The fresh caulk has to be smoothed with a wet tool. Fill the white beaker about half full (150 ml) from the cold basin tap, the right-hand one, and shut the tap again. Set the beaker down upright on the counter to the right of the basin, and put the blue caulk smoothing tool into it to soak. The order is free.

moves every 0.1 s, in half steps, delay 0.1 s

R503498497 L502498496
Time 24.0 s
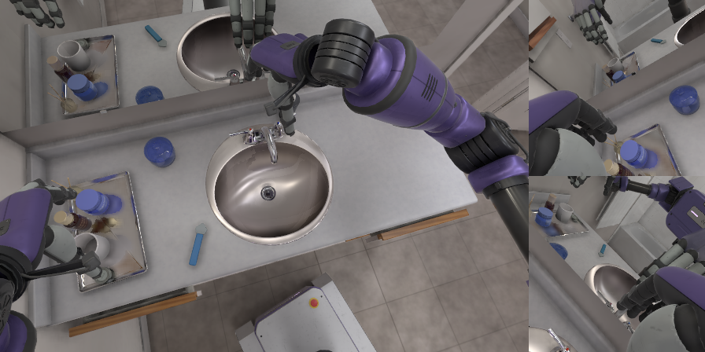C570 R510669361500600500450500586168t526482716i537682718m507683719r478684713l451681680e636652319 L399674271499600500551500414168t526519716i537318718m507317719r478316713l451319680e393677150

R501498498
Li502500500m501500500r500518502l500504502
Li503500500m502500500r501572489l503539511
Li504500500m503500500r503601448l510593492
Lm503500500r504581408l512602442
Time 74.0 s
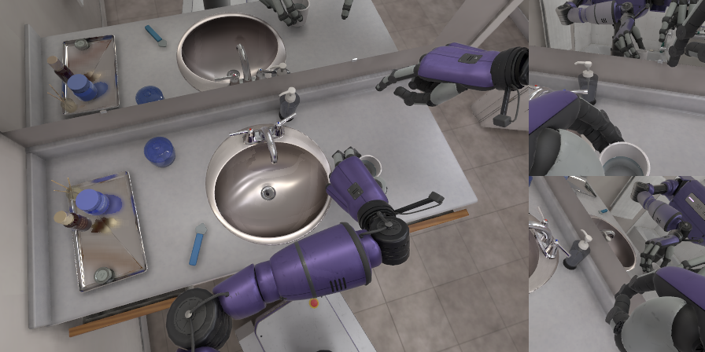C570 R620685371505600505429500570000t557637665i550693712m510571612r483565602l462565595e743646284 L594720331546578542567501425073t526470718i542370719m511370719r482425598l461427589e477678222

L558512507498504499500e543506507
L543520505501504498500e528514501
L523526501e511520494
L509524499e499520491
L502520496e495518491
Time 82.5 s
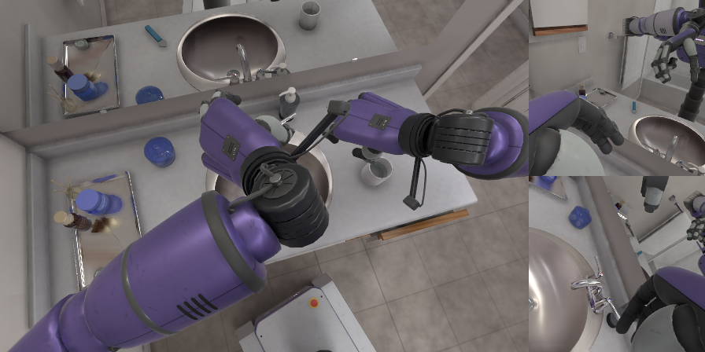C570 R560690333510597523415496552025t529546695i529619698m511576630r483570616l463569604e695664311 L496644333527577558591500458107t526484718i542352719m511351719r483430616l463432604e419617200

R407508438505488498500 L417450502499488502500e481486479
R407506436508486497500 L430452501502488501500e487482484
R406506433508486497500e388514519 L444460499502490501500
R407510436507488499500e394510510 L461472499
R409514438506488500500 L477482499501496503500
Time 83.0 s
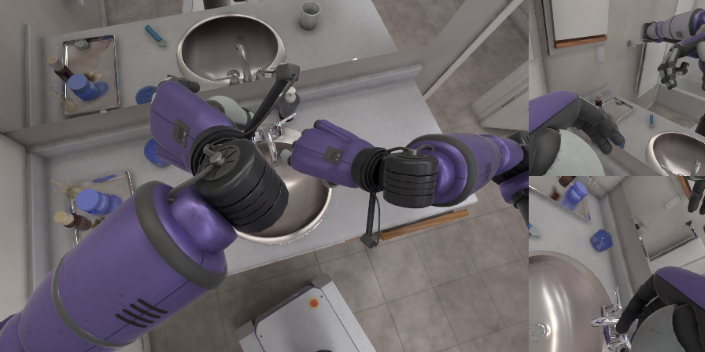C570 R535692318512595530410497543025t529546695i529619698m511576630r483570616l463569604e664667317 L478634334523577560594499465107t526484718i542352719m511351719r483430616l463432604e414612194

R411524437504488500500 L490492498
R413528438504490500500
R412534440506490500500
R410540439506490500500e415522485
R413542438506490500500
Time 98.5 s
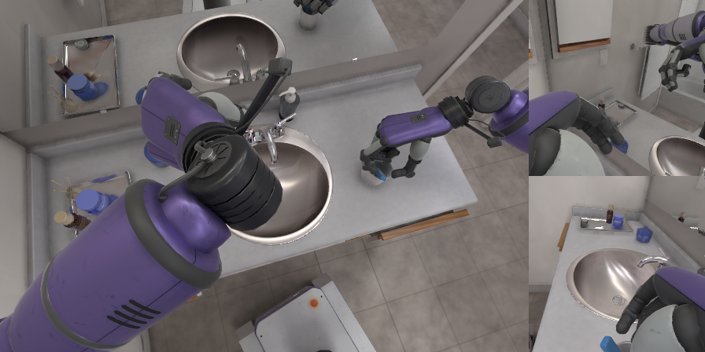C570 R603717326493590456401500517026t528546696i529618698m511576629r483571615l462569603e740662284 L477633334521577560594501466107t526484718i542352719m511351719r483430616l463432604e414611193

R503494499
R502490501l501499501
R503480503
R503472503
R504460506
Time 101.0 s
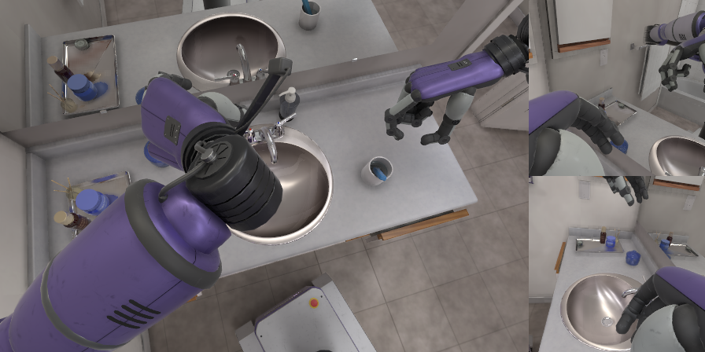C570 R605674335493590456401500517026t528546696i529619698m511576630r483571616l463568604e731656294 L477633334521577560594501466107t526484718i542352719m511351719r483430616l463432604e414611193

hold
hold
hold
hold
hold
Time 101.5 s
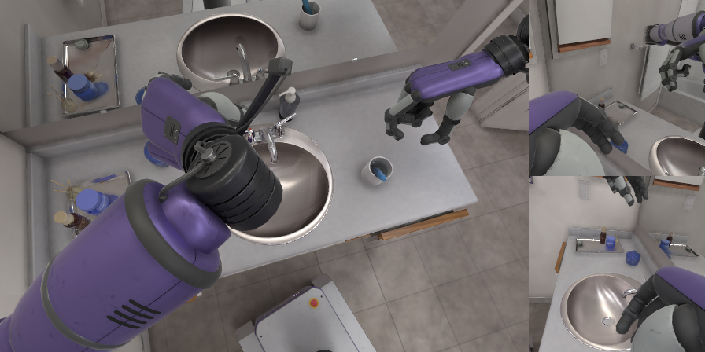C570 R605674335493590456401500517026t528546696i529619698m511576630r483571616l463568604e731656294 L477633334521577560594501466107t526484718i542352719m511351719r483430616l463432604e414611193

hold
hold
hold
hold
hold
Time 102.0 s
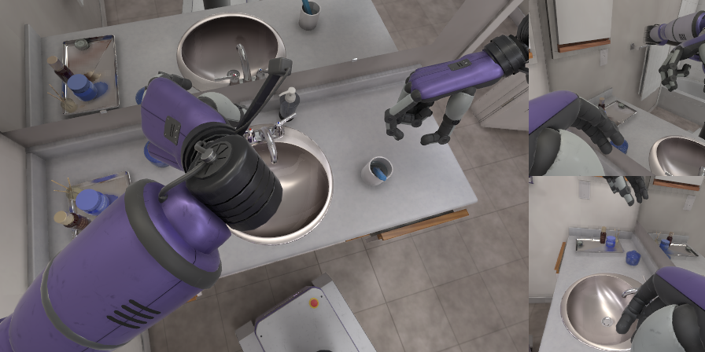C570 R605674335493590456401500517026t528546696i529619698m511576630r483571616l463568604e731656294 L477633334521577560594501466107t526484718i542352719m511351719r483430616l463432604e414611193

hold
hold
hold
hold
hold
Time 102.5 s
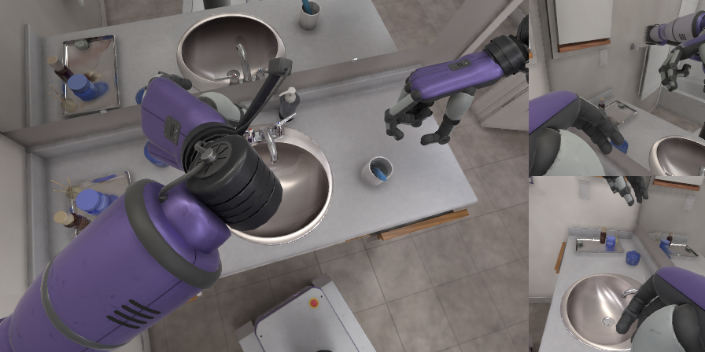C570 R605674335493590456401500517026t528546696i529619698m511576630r483571616l463568604e731656294 L477633334521577560594501466107t526484718i542352719m511351719r483430616l463432604e414611193

done
